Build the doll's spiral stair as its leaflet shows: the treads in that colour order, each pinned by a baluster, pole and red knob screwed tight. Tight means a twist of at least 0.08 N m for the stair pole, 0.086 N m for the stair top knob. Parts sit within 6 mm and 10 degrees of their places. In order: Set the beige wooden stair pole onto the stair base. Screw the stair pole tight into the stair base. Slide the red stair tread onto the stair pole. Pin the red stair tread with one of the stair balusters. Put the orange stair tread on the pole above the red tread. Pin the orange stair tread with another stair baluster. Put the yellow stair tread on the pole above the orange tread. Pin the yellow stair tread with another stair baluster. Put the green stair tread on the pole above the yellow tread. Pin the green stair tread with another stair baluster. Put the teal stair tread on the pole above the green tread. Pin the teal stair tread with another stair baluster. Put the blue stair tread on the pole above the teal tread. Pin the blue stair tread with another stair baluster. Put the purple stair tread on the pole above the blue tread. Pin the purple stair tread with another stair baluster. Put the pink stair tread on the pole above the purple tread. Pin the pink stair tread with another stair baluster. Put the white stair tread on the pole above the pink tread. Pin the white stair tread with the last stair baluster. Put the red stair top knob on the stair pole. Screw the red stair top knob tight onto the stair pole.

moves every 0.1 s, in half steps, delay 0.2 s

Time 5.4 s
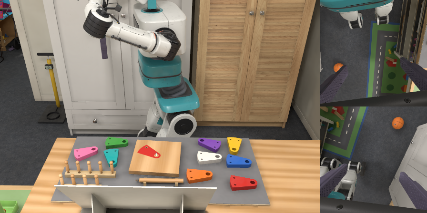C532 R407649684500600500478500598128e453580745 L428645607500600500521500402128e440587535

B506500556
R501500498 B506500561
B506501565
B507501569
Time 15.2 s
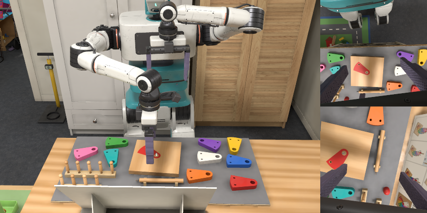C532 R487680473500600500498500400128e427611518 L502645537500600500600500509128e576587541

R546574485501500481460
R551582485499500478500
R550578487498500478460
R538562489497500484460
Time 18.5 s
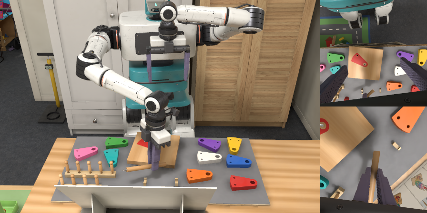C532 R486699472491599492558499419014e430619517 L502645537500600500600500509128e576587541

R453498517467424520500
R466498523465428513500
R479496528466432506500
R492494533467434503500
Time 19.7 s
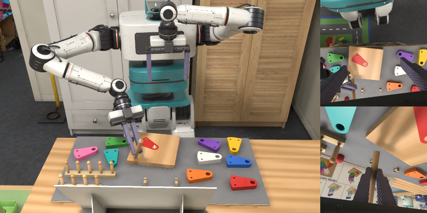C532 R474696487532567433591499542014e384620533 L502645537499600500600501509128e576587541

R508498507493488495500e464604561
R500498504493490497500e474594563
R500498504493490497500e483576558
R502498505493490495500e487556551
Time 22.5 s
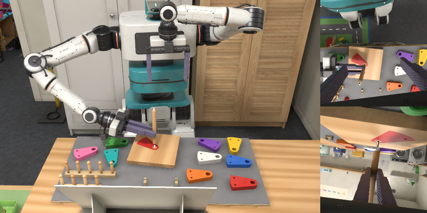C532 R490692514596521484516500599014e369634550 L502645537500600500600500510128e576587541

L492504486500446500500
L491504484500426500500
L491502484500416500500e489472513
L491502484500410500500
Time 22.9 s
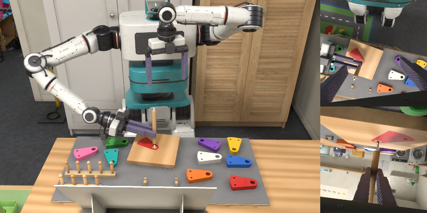C532 R490692514596521484517500599014e369634550 L500646535500600500591500541128e575586542

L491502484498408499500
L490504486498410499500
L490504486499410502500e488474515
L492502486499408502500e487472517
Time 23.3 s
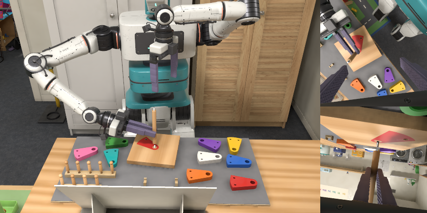C532 R490692514596521484517500599014e369634550 L498646532501600500544500590128e572580544

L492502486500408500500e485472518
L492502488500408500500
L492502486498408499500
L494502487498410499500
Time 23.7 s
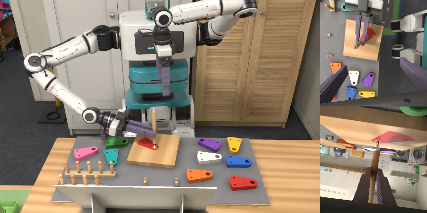C532 R490692514596521484517500599014e369634550 L497647529500600500475500597128e569574548

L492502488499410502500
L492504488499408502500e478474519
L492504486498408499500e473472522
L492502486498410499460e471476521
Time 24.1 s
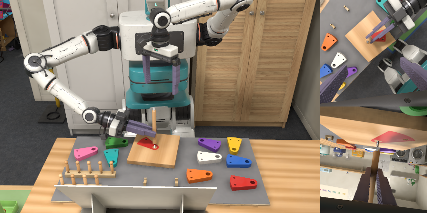C532 R490692514596521484517500599014e369634550 L495648526500600500418500558128e565569551

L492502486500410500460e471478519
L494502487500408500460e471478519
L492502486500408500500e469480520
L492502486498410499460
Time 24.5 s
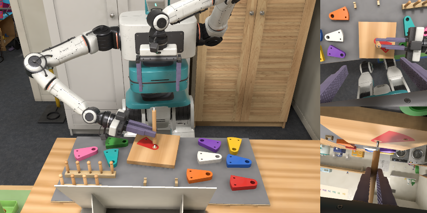C532 R490692514596521484517500599014e369634550 L493648523500600500400500491128e559564555

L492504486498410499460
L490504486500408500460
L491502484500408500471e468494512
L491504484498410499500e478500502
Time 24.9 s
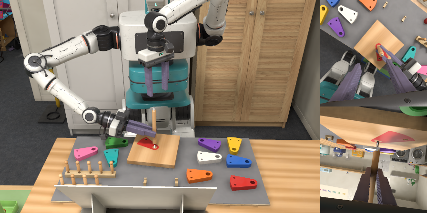C532 R490692514596521484517500599014e369634550 L491649520500600500430500428051e551560560

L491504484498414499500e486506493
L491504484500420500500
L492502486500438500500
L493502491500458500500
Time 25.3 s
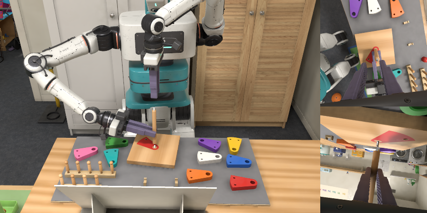C532 R490692514596521484517500599014e369634550 L489650516500600500491500400033e546559561

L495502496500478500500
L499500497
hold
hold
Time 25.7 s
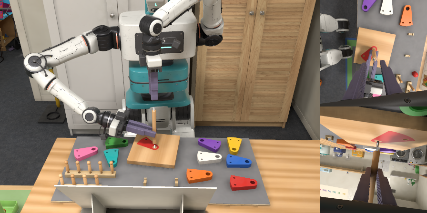C532 R490692514596521484517500599014e369634550 L488650514500600500519500402033e541559561

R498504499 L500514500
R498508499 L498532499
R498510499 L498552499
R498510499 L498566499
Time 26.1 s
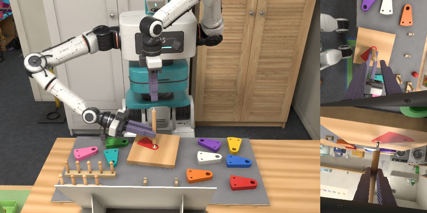C532 R490693514596521484517500599014e369634550 L488652514500600500518500402033e541560561

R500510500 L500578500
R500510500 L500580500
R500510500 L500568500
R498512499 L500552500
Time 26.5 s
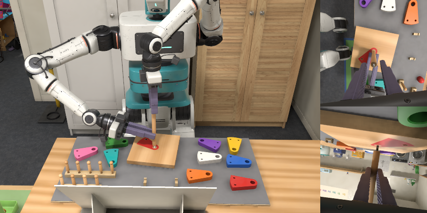C532 R490695514596521484516500599014e369635550 L488667514501600501518500402033e539564557

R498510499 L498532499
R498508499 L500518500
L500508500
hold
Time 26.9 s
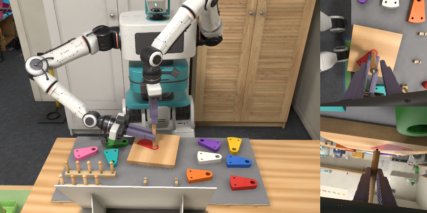C532 R490697514596521484516499599014e370637549 L488677514500600500518500402033e536568553

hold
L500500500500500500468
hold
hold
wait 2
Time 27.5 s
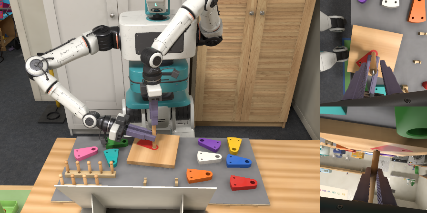C532 R490697514596521484516500599014e370637549 L488678514500600500518500402032e535568553

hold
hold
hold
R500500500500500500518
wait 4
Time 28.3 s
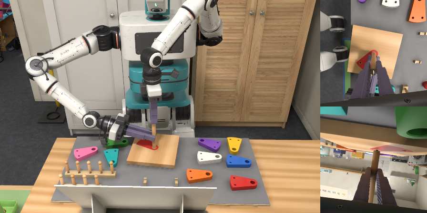C532 R490697514596521484516500599014e370637549 L488678514500600500518500402015e535568553

hold
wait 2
R491498501502502501500 L500500500500528500500
R473496503501504503500 L500500500500574500500e543522469
R458500504504512517500 L501500498500606500500
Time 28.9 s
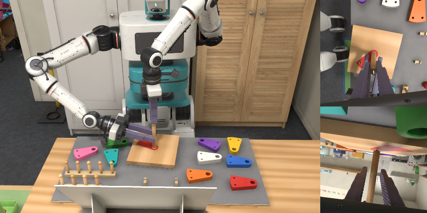C532 R489697514596521484517500599032e370637549 L488678514500600500515500401015e535568553

R451510501509526538500 L501500498502616501500
R450520503514536548500 L501500498502614501500
R450530507520536550500 L498500499502610501500
R450536507520534548500 L498500499502608501500
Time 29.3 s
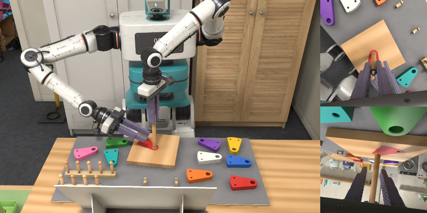C532 R480698514587540472531500595032e364632558 L488678514501600499440500420015e544573546

R456532503518528539500e505502493 L498502499502610501500
R468528501514520525500 L497502501502614501500
R483524500507510511500 L497502501502616501500
R495520502 L497502501503618499500
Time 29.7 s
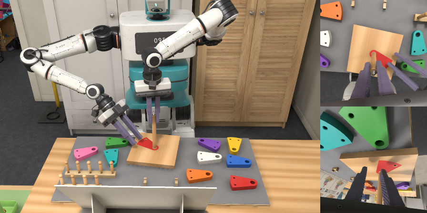C532 R470705515562569462553500585032e361634564 L488678514500600499400500492015e551580541

R500516500 L497502501503618499500
R500512500 L497502501503616499500e511528487
R500506500 L497502501503616499500
L497502503503616499500
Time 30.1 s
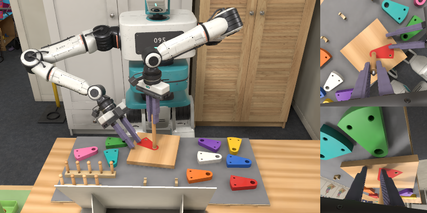C532 R469709516559571461555500583032e362636563 L487678514500600499432501573015e555587537

L499502504503618499500
L499504502502618501500e508524490
L499504502502616501500
L499502504501616498500
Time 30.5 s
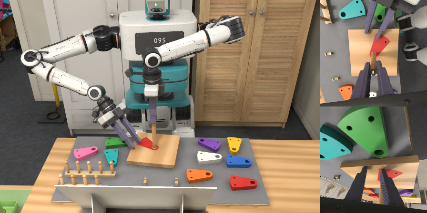C532 R469709516559571461555500584032e362636563 L487678514500600500515501599015e558594534

L499502504501618498500
L499502504500618500500
L499502504500618500500e501516496
L499502504500612500500
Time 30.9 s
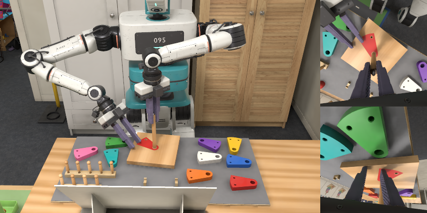C532 R469709516559571461555500584032e362636563 L487678514500600500586500551015e559599532

L499502504500596500500
L499502504500570500500
L497502503500536500500
hold
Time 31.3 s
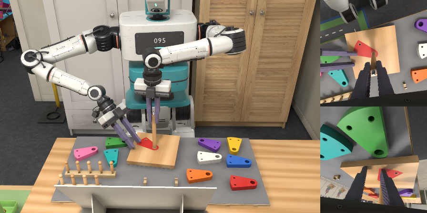C532 R469709516559571461555500584032e362636563 L488678514500600501597500476015e560603531

hold
L500500500500500500500
hold
hold
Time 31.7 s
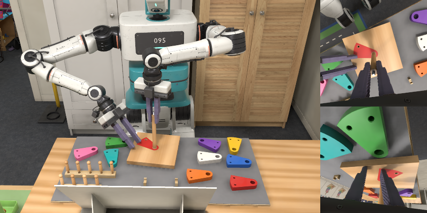C532 R469709516559571461555500584032e362636563 L488678514500600501594500466015e560604531

hold
L498500499500500500513
hold
hold
L500500500
